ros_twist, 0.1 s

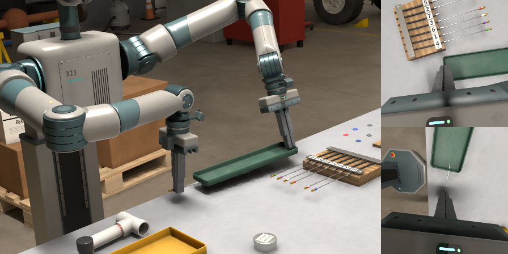R 512 31 37, 0 -7 -100, 100 -9 0, 0. L 558 454 60, 30 -1 -95, -14 -99 -4, 2. Camera 1778 -960 747, -73 61 -31, 65 76 -6

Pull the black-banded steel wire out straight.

right_twist: {linear: {x: 0.000, y: 0.000, z: 0.000}, angular: {x: 0.00, y: 0.00, z: 0.00}}
right_gripper: {position: 0.000}
left_twist: {linear: {x: 0.007, y: 0.018, z: 0.001}, angular: {x: 0.00, y: 0.00, z: 0.00}}
left_gripper: {position: 0.000}
